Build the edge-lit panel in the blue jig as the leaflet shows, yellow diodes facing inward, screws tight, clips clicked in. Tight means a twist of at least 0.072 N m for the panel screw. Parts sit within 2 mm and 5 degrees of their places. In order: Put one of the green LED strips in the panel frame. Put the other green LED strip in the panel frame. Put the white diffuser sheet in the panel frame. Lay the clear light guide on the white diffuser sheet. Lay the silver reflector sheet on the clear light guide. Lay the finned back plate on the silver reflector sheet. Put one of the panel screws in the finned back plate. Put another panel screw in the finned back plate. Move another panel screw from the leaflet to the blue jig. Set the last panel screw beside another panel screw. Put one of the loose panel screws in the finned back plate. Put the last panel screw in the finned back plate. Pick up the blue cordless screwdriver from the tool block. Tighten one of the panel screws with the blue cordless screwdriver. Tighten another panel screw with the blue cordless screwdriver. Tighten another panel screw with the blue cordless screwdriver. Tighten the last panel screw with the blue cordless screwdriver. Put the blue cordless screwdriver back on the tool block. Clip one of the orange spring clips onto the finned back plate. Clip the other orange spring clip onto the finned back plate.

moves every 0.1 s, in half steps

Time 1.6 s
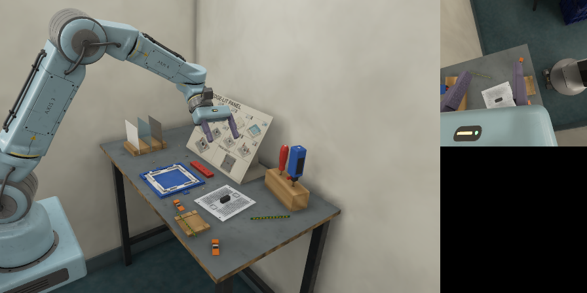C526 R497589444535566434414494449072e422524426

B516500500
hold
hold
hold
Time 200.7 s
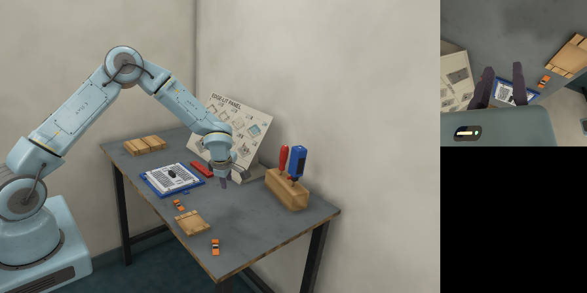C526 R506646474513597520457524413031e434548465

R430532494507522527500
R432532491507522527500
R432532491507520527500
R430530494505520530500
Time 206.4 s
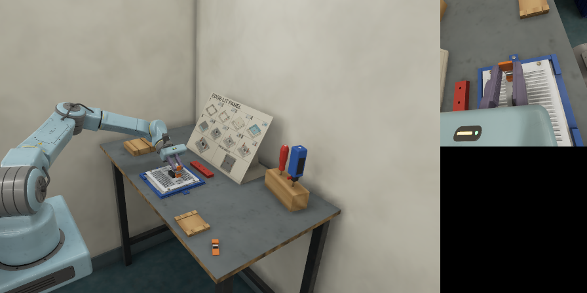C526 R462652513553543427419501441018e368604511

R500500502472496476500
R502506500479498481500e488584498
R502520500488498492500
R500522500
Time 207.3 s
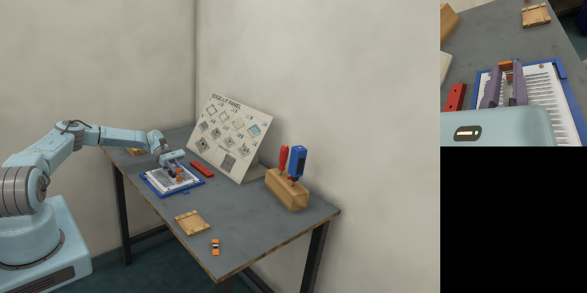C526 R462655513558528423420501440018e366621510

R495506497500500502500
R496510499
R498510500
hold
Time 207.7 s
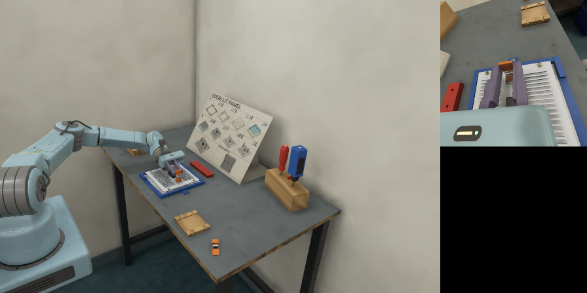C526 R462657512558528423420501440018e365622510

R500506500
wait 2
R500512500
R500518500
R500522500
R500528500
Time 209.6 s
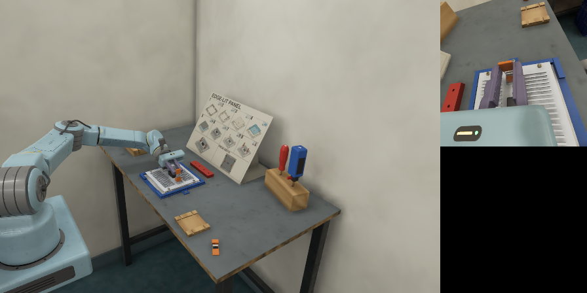C526 R462656512558528424420501440018e365621510

R500502500
R500508500498500498500
R500510500
R500510500498500498500
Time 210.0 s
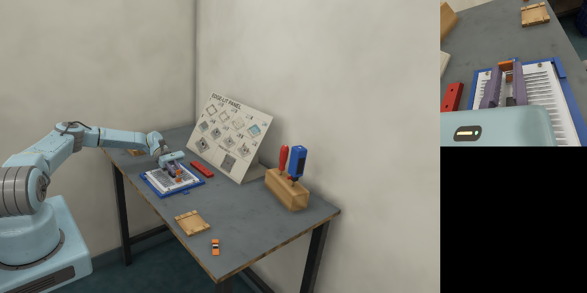C526 R462657512558527423420501440018e365622510

hold
hold
hold
R502498500
R502494500
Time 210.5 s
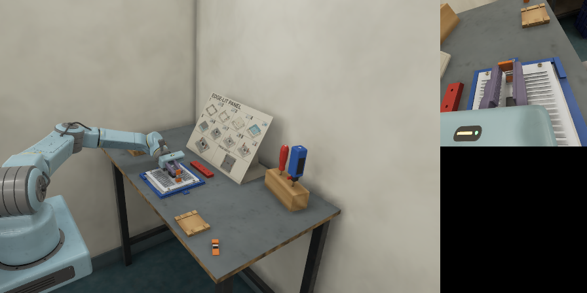C526 R462657512558526423420501440018e365623510

R500494500
R498502502
R498508502
R500510502
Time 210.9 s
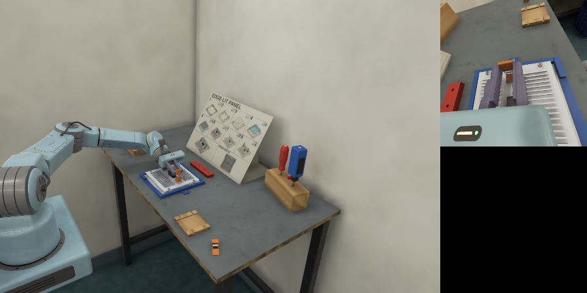C526 R462657513558527423420501440018e365623510

R500506500
R500506500
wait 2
R500510500
R500516500
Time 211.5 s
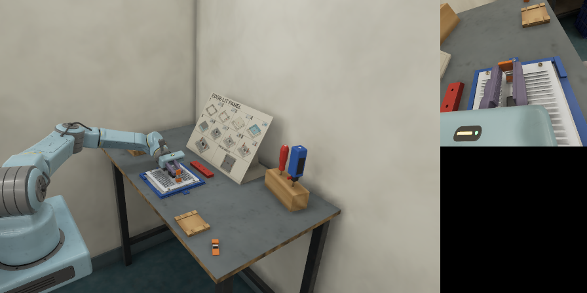C526 R462657513558526423420501440018e366623510

R500520500
R500524500
R500530500
R500534500
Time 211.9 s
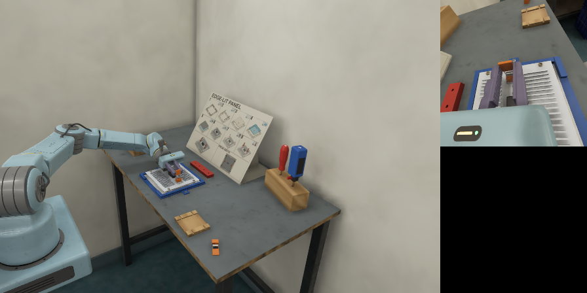C526 R462657513559524423420502440019e366624510

hold
hold
R498518500
R498508500
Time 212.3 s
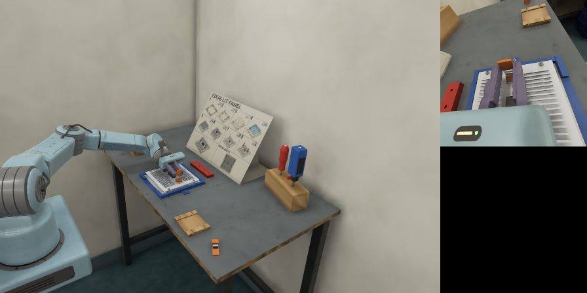C526 R462658513559524423420502440018e366625510

R498498500
R498490500
R498488500
hold
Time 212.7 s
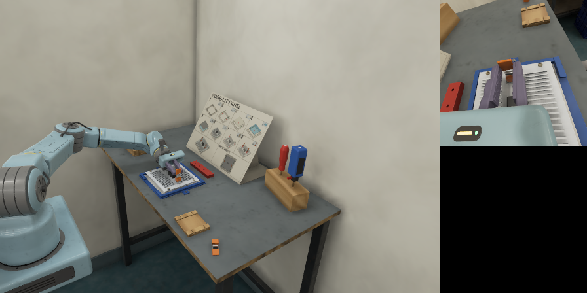C526 R462656513558527423420501440018e365623510

hold
hold
R500498500
R500496500
R498500500
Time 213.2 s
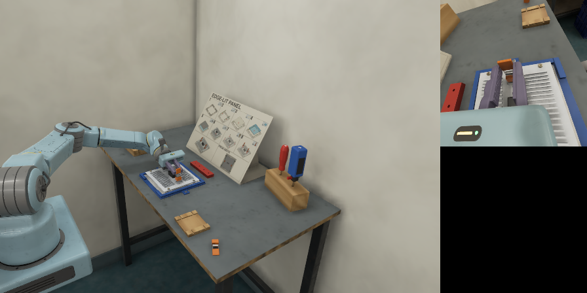C526 R462656513558527423420501440018e365622510

R498506498
R498510498498500498500
R500508500
R500508502
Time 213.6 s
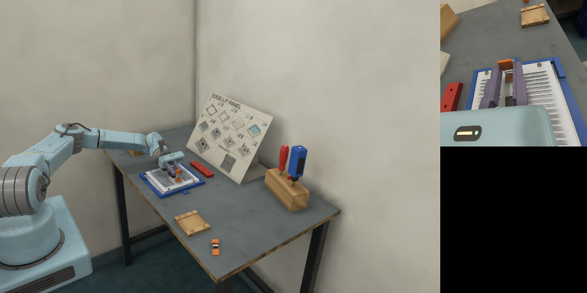C526 R461657512558525423420501440018e365624510

R500508500500500498500
hold
hold
hold
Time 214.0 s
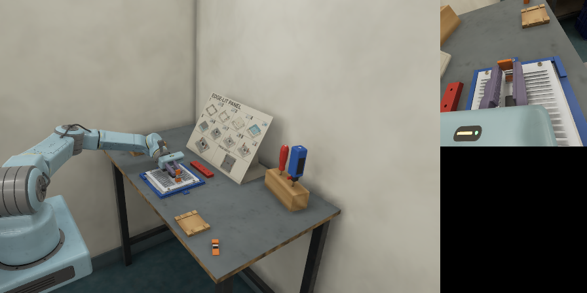C526 R461657513559524423420502440018e365625510

R500512500
R500518500
R500522500
R502528498
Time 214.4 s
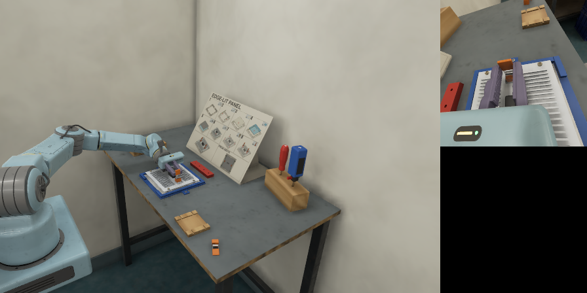C526 R461657513559523422420502440018e365626510

R502534498
R500538500
hold
hold
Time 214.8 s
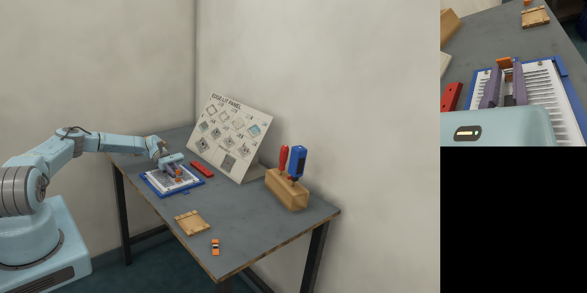C526 R461658513559521422420502440019e365627510

R500524498
R500518498
R500510498
R500502498
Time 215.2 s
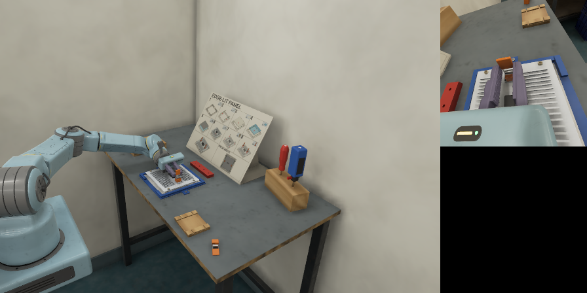C526 R461658513559523423420502440018e365627510

R500496500
R500490500
R500490500
R500496500
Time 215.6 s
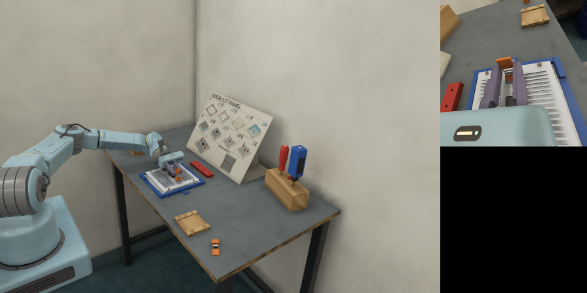C526 R461657513558525423420501440018e365625510

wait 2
R500498500
R500496500
R502500500
R502506500
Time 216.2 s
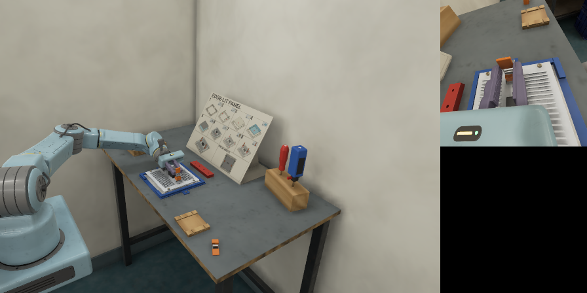C526 R461656512559525423420501440018e365624510

R502510500498502498500
R500510500
R500510500498500498500
R498508500
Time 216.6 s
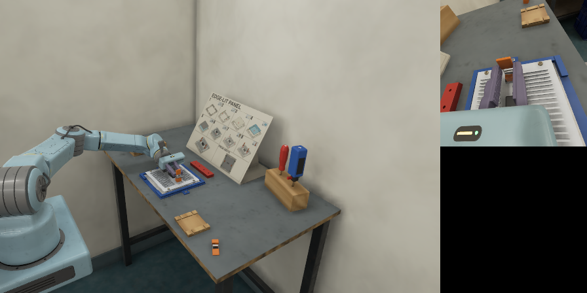C526 R461658513558523422420501440018e366626510

R500506500498500498500
hold
hold
R500510500
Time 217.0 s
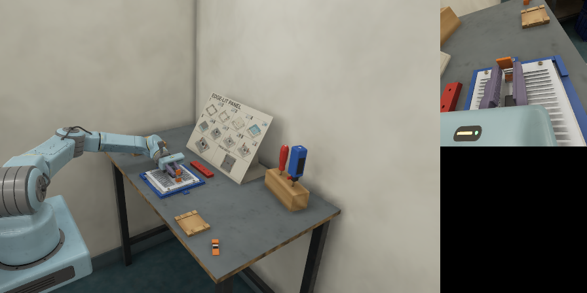C526 R461658513559522422420502440018e366627510

R500516500
R500522500
R500528500
R500532500
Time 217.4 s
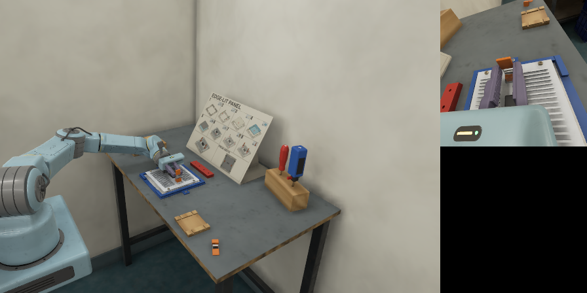C526 R461658513559520422420502440018e366628509

R502538498
hold
hold
R502528498
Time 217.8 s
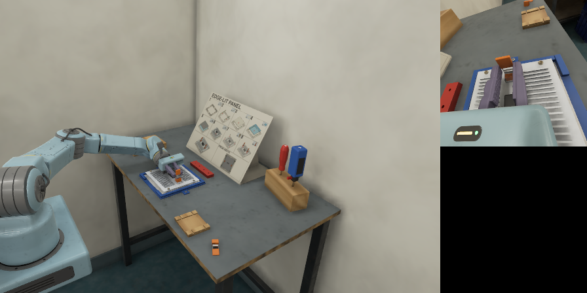C526 R461659513559520422420503440019e366629509

R502520498
R502512498
R502506498
R500498498
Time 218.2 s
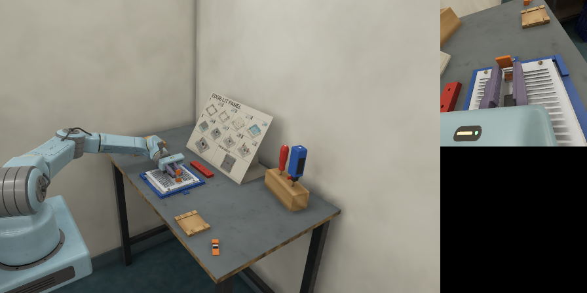C526 R461659513559521422420502440018e366628509

R500492498e498478502
R500490500e500482502
hold
hold
hold
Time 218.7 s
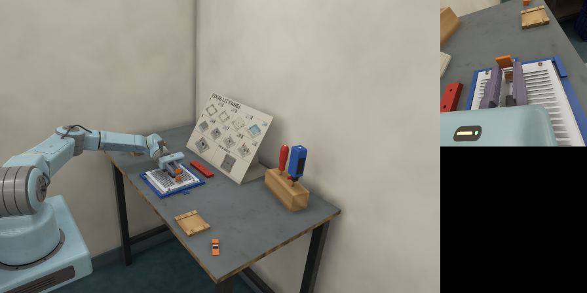C526 R461658513558522422420501440018e366626510

R500498500
R500496500
R500502500
R498508500
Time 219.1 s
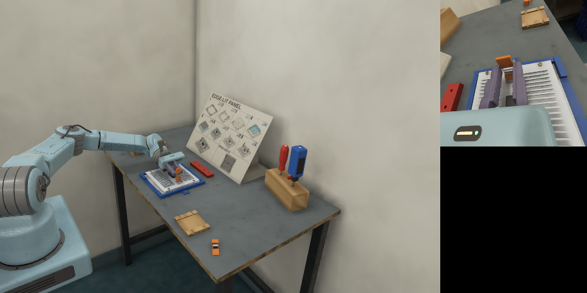C526 R461658513558522422420501440018e366626510

R498512500
R498512500498500498500
hold
hold
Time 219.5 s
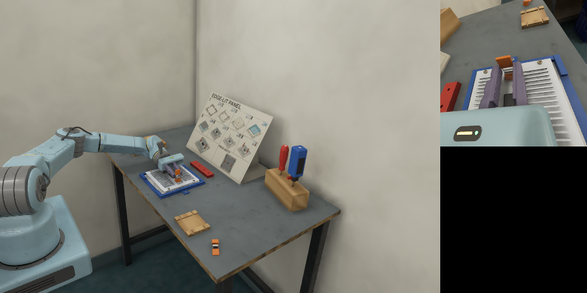C526 R461659513559520422420502440018e366628510

hold
R500510500
R500516502
R500522502
R502528500
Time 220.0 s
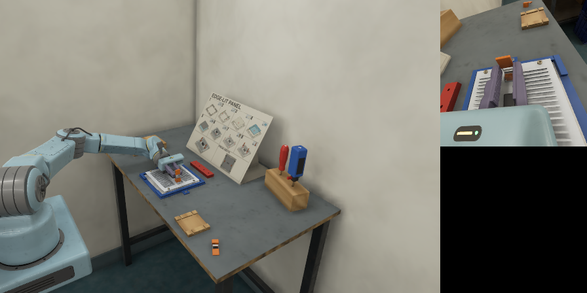C526 R461659513559519421420502441018e366628509

R502534500
R502538500
hold
hold
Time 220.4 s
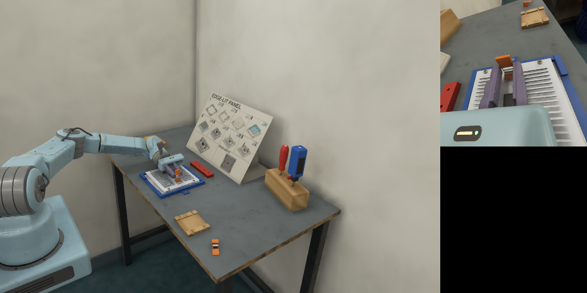C526 R461659513559519421420502440019e366628509

R500530500
R500522500
R500516500
R500508500
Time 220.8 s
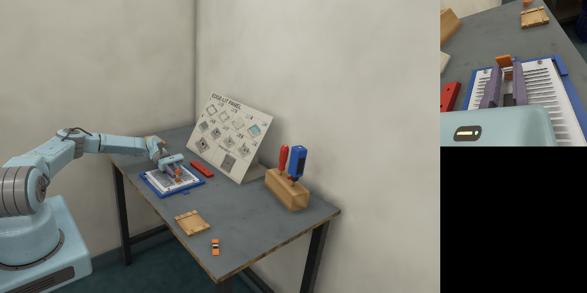C526 R461659513559519421420502440018e366628509

R500500500
R500494500
hold
hold
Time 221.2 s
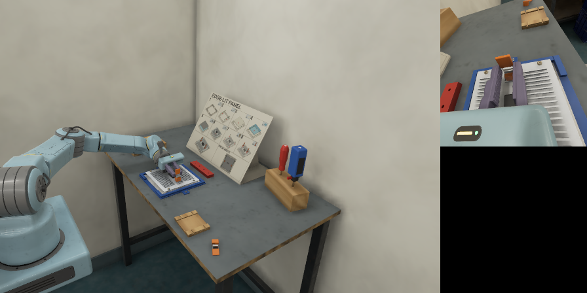C526 R461658513558521422420501440018e365627510

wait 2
R500500500
R500498500
R500496500
hold
R502504500
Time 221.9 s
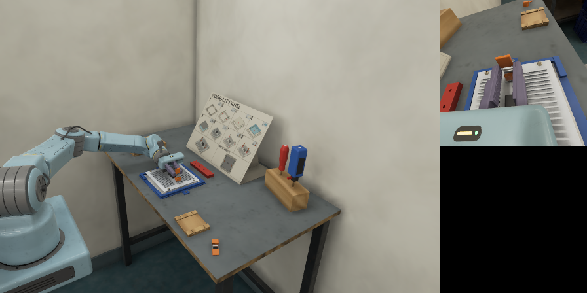C526 R461658513559521422420501440018e365627510

R502510498500500498500
R500512498
R498508500498500498500
R500504500
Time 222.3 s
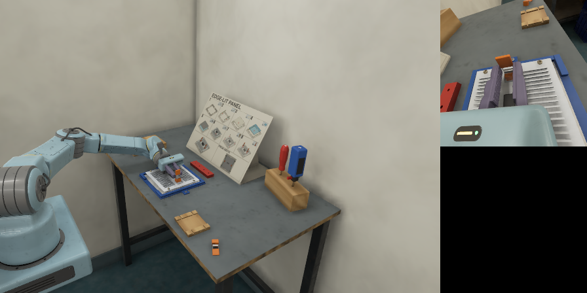C526 R461659513559519421420502440018e366629509

hold
hold
R500510500
R500516500
R500522500
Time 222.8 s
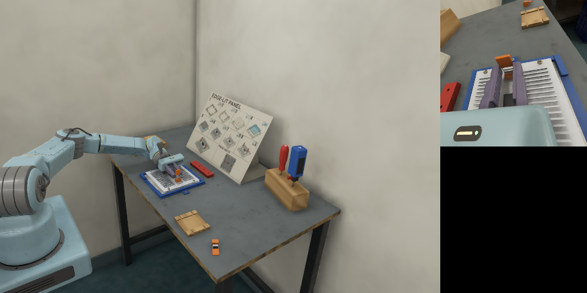C526 R461659513559519421420502440018e366629509

R500526500
R500532500
R500538500
hold
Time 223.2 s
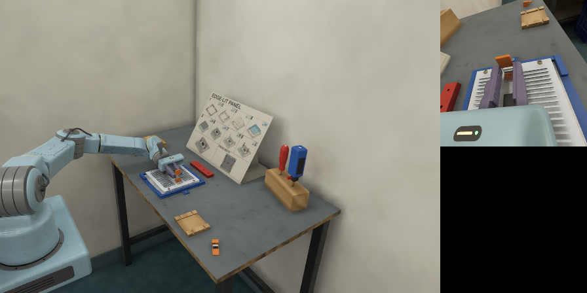C526 R461659513559519421420502440018e366629509

hold
R500532500
R500524500
R500516500
R500510500
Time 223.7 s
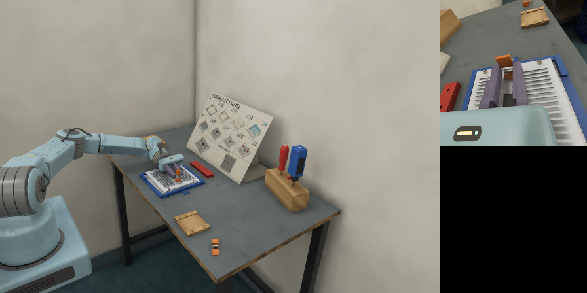C526 R461659513559519421420502440018e366629509

R500502500
R500496500
R500494500
hold
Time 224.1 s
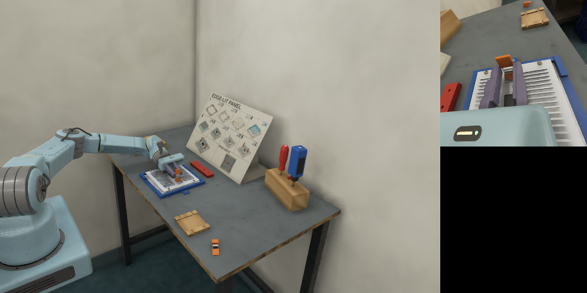C526 R461658513559519421420502440018e365629509

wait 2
R500498500
hold
R500500502
R502506502
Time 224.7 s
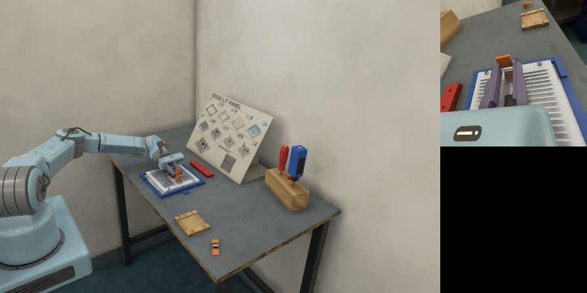C526 R461658513559519421420502440018e365628509

R502510500
R500510500
hold
hold
R500510500500500498500
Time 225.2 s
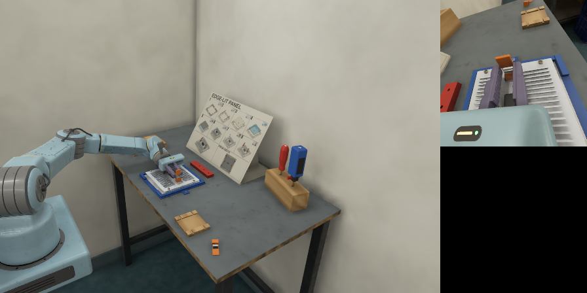C526 R461659513559519421420502440018e366629509

R500514500
R500520500
R500524500e502508498
R500530500
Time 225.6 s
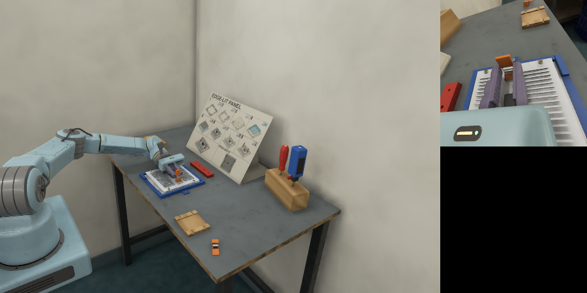C526 R461659513559519421420502440018e366628509

R500534500
R500536500
R500534500
R500528500
R500522500
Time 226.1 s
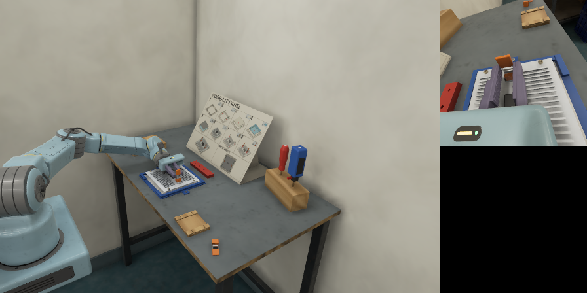C526 R461659513559519421420502440018e366628509

R500514500
R500506500
R500498500
R500492500
